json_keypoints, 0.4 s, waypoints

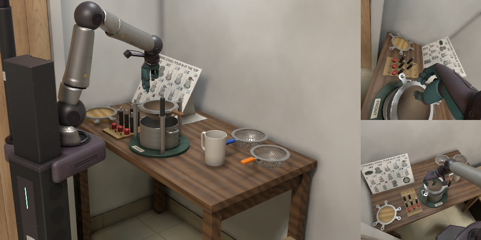R 516 21 260, -2 -2 -100, 68 73 -3, 23, tips 15 28 125, 23 67 125, 7 66 126, -10 40 66, -22 39 60. Base. Camera -1104 -1334 937, 75 55 -36, 59 -81 1
{"arm": {"points": [517.6, 23.5, 380.3, 500.9, 4.7, 261.0, 530.4, 36.4, 259.7], "thumb": [15.1, 28.1, 124.5], "index": [23.3, 66.6, 125.2], "middle": [6.9, 66.3, 125.5], "ring": [-10.0, 40.5, 65.7], "little": [-21.5, 38.7, 59.6]}, "base": [0.0, 0.0, 0.000]}

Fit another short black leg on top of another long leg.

{"arm": {"points": [605.4, 149.5, 280.5, 583.9, 142.3, 160.7, 626.0, 156.2, 160.4], "thumb": [15.1, 27.1, 124.5], "index": [23.3, 66.7, 125.2], "ring": [-10.0, 40.6, 65.7], "little": [-21.3, 38.6, 59.6]}}
